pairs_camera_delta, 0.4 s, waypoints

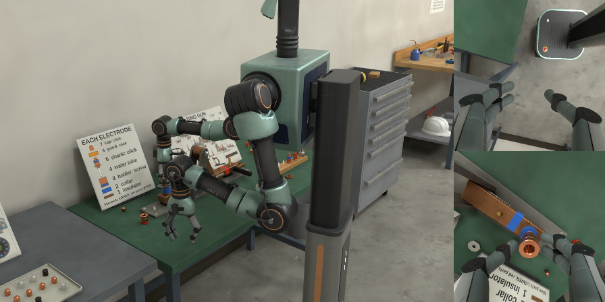R -250 118 1972, 1 93 36, -4 36 -93, 36, tips 0 -27 145, 12 26 146, -12 26 146. L -138 271 1503, 1 93 36, 89 15 -42, 48, tips 0 33 145, 12 -32 146, -12 -32 146. Base. Camera 940, -1 -93 -36

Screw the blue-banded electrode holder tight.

R: position x=+0 y=+0 z=+0 rotation rx=+0.1 ry=+0.1 rz=+0.0 grip=-9 thumb thumb_x=+0 thumb_y=+4 thumb_z=+0 index index_x=+0 index_y=-4 index_z=+0 middle middle_x=+0 middle_y=-5 middle_z=+0 | L: position x=+0 y=+0 z=+0 grip=-1 thumb thumb_x=+0 thumb_y=+0 thumb_z=+0 index index_x=+0 index_y=+0 index_z=+0 middle middle_x=+0 middle_y=+0 middle_z=+0 | base forward=+0 left=+0 turn_left=+0.0
